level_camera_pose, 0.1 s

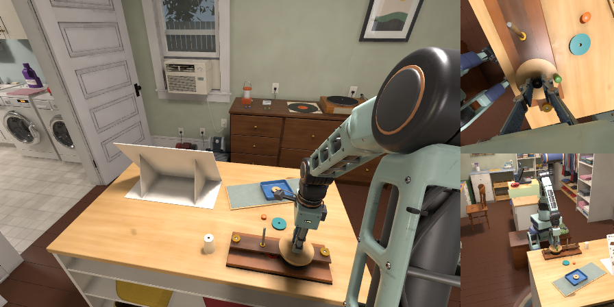R 212 593 430, -1 100 0, 23 0 97, 23. Base. Camera 685, 0 52 85, 100 0 0
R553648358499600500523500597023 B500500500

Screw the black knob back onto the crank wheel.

R554648357499600500567501574012
